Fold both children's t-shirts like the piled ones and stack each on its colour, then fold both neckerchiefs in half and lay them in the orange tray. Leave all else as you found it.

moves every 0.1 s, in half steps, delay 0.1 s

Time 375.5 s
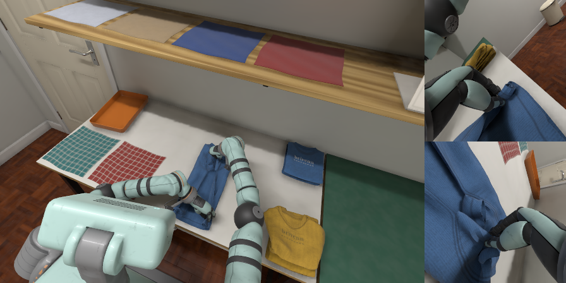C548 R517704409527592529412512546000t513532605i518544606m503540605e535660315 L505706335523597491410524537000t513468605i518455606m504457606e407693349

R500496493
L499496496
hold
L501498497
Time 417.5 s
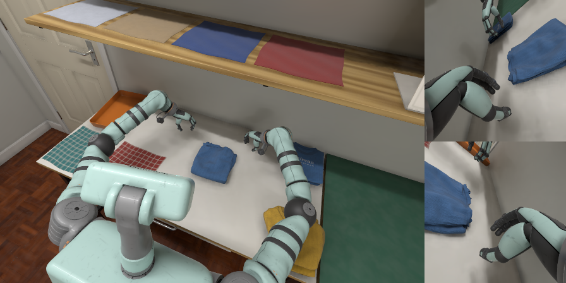C548 R554686415492599511447486584037t512515604i518564605m503564605e574653317 L479684437509600500401509487037t513486604i517436605m503435605e405656381

hold
hold
hold
hold
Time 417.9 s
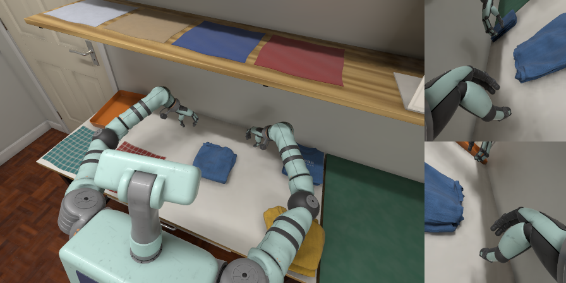C548 R555685418493599512447486584037t512515604i518564605m503564605e576653321 L480682440509600501401509487037t513486604i517436605m503435605e405656386

hold
hold
hold
hold
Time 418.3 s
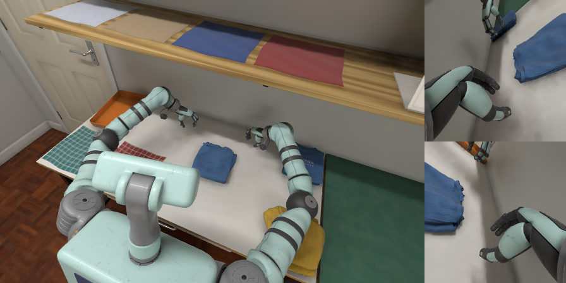C548 R555685418493599512447486584037t512515604i518564605m503564605e576653322 L481683441509600501401509487037t513486604i517436605m503435605e406656386

hold
hold
R472498490503490493500t500498500i500502500m500502500 L484494487500502500500
R444498484507478486500 L467490476500504500500
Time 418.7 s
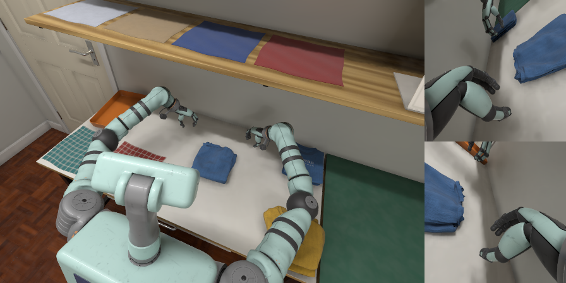C548 R555685418493599512447486584037t512515604i518564605m503564605e576653322 L480682440509600501401509487037t513486604i517436605m503435605e406656386

R435496481508476483500 L463488472500506500500
R434494479509476485500 L463488472500506500500
R435496481509474485500 L464488474500506500500
R437498481509474485500 L464488474498506501500
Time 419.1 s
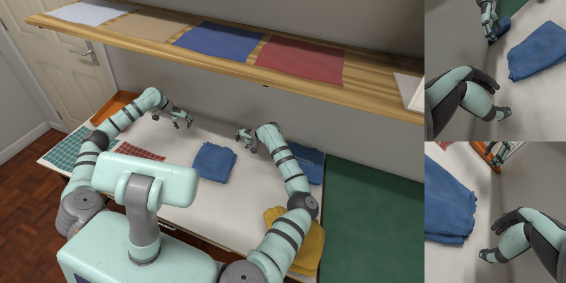C548 R542685415502598518432488573041t512513604i518566605m503566605e576654321 L473681435509600501401509491037t513486604i517436605m503435605e397656384

R437498481507476486500 L465490473498506501500
R437500484506476484500 L465490475500506500500
R436504489505480485500 L465490482500504500500
R434512498502486489500 L466494489498504501500
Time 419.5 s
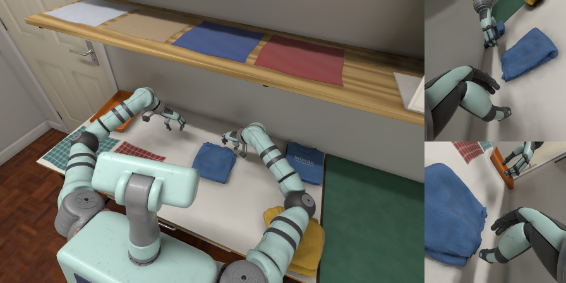C548 R528685412510596525418494557041t512513604i518566605m503566605e574654323 L465679430509600501400509495037t513486604i517436605m503435605e388656381

R436516501501488490500 L468494492498504501500
R436516501501486490500 L470494494500504500500
R435514499501486490500 L471494493500504500500
R435514499501488490500 L468494492
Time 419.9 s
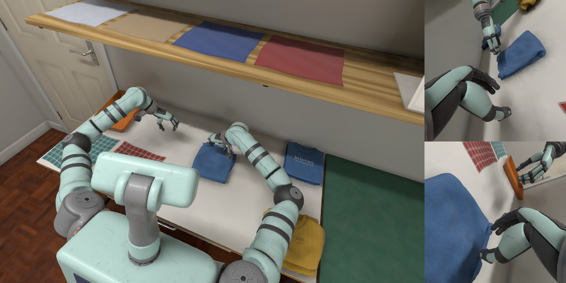C548 R514689412516595527412501548041t512513604i518566605m503566605e566655329 L457678428509600500400509498037t513486604i517436605m503435605e383655379

R436516501502488489500 L468492492500504500500
R441514501502488489500 L471492493
R463506498501492494500 L484496494
R489498498
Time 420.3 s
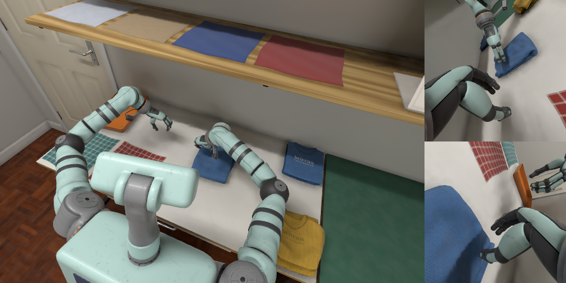C548 R499693413521593530408508539041t512513604i518566605m503566605e556655335 L450678427509600500400509501037t513486604i517436605m503435605e378654376

hold
hold
L501496497
hold
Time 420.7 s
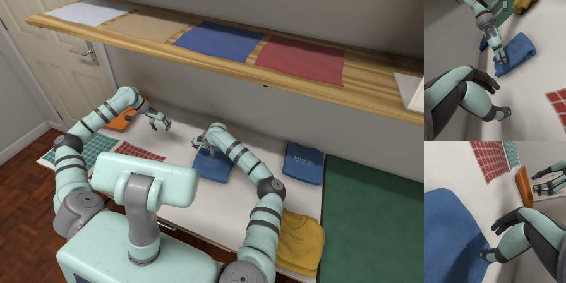C548 R498693413521593530408509538041t512513604i518566605m503566605e555655335 L450677427509600500400509501037t513486604i517436605m503435605e377654376

L502496499
R502496496
hold
hold
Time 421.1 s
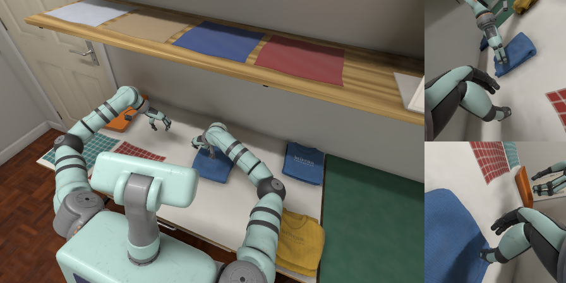C548 R498693413521593530408509538041t512513604i518566605m503566605e555655335 L450677427509600500400509501037t513486604i517436605m503435605e378654376

hold
R502508499498500501500
R501520502
R499524503498500501500
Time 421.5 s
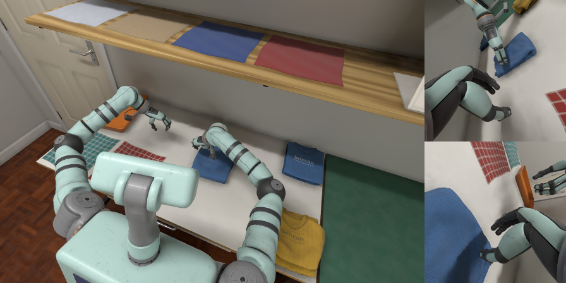C548 R498696413521593529408509538041t512513604i518566605m503566605e555657335 L450677427509600500400509501037t513486604i517436605m503435605e378654376

R498522501498500501500e487508506
R498522501497502502500
R501522502 L501496497
R500518500
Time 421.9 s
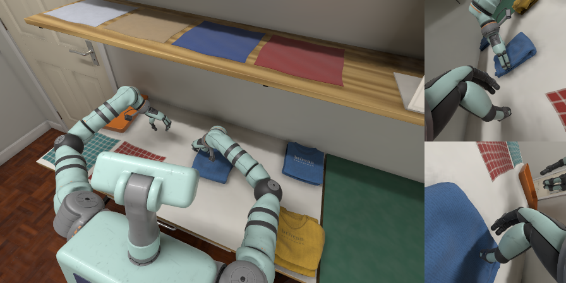C548 R498701414520594527408508539041t512513604i518566605m503566605e553658336 L450677427509600500400509501037t513486604i517436605m503435605e378654376

R501512497
R501510497
R501510497
R501510497
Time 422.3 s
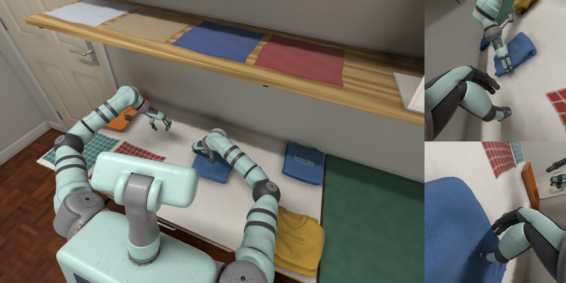C548 R498705415520594527408508539041t512513604i518566605m503566605e552660336 L450677427509600500400509501037t513486604i517436605m503435605e378654376

R502510496
R502510496
R501508497
R501504497
